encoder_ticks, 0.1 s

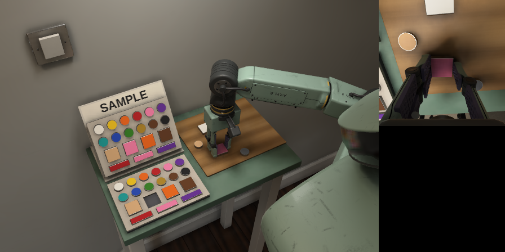R joints 70 94 -80 121 -81 97 -121, 630 -69 29, 0 0 -100, -14 -99 0, 35. Torso joints 560. Base. Camera 63 354 833, 61 -35 -72, -51 -86 -1
2846,3119,1135,3420,1123,3147,675,35,560,0,0,2048

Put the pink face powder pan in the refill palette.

2845,3126,1147,3417,1135,3153,675,27,560,0,0,2048
